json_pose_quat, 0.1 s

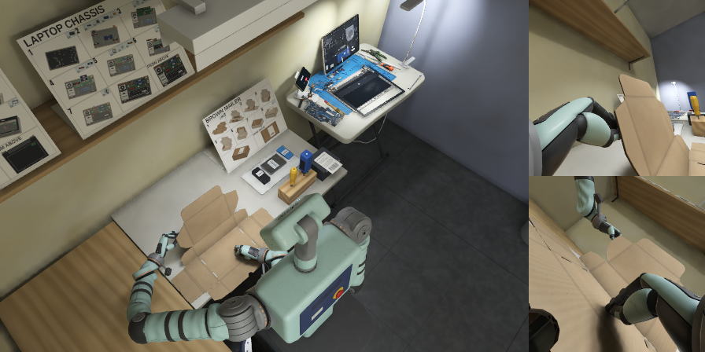R 375 2 11, 58 26 -77, 71 31 63, 0, tips 10 41 102, 18 39 104, 2 44 107. L 528 159 141, -5 -87 -49, -73 37 -58, 0, tips 10 -43 102, 17 -34 102, 4 -44 106. Base. Camera -245 435 1597, 43 -40 -81, -68 -74 1
{"right": {"position": [0.375, 0.002, 0.011], "rotation": [0.182, 0.516, 0.788, 0.283], "gripper": 0.000, "thumb": [0.010, 0.041, 0.102], "index": [0.018, 0.039, 0.104], "middle": [0.002, 0.044, 0.107]}, "left": {"position": [0.528, 0.159, 0.141], "rotation": [0.219, 0.331, -0.797, 0.456], "gripper": 0.000, "thumb": [0.010, -0.043, 0.102], "index": [0.017, -0.034, 0.102], "middle": [0.004, -0.044, 0.106]}, "base": [0.000, 0.000, 0.000]}

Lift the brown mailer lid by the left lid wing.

{"right": {"position": [0.375, 0.002, 0.006], "rotation": [0.179, 0.516, 0.790, 0.280], "thumb": [0.014, 0.041, 0.103], "index": [0.018, 0.034, 0.102], "middle": [0.003, 0.038, 0.104]}, "left": {"position": [0.491, 0.158, 0.148], "rotation": [0.172, 0.256, -0.839, 0.448], "thumb": [0.019, -0.074, 0.078], "index": [0.015, -0.016, 0.090], "middle": [0.005, -0.027, 0.096]}}
